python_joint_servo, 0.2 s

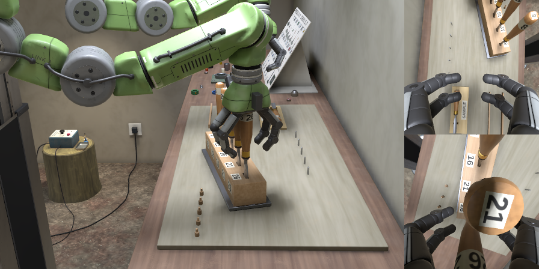R joints -14 -10 63 56 128 141 114, 494 -84 134, -1 4 -100, 90 44 1, 60, tips 18 -38 139, 18 38 139, -18 38 139, -18 -38 139. L joints 19 6 64 42 134 156 104, 541 273 202, 1 -34 -94, -100 -3 0, 35, tips 18 25 131, 18 -25 131, -18 -25 131, -18 26 131. Torso joints 807. Base. Camera 472 -992 535, -7 92 -38, 100 6 -3
right.servo_j([-0.241, -0.168, 1.102, 0.980, 2.235, 2.461, 1.987])
right.gripper.move(0.060)
right.move_thumb(0.018, -0.038, 0.139)
right.move_index(0.018, 0.038, 0.139)
right.move_middle(-0.018, 0.038, 0.139)
right.move_ring(-0.018, -0.038, 0.139)
left.servo_j([0.337, 0.106, 1.111, 0.726, 2.337, 2.729, 1.810])
left.gripper.move(0.035)
left.move_thumb(0.018, 0.025, 0.131)
left.move_index(0.018, -0.025, 0.131)
left.move_middle(-0.018, -0.025, 0.131)
left.move_ring(-0.018, 0.026, 0.131)
torso.move(0.807)
base.move(0.000, 0.000, 0.000)

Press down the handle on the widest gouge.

right.servo_j([-0.237, -0.142, 1.018, 0.985, 2.288, 2.396, 2.029])
left.servo_j([0.332, 0.129, 1.091, 0.718, 2.341, 2.722, 1.819])
left.gripper.move(0.034)
left.move_index(0.018, -0.025, 0.130)
left.move_middle(-0.018, -0.025, 0.130)
left.move_ring(-0.018, 0.025, 0.130)
torso.move(0.806)
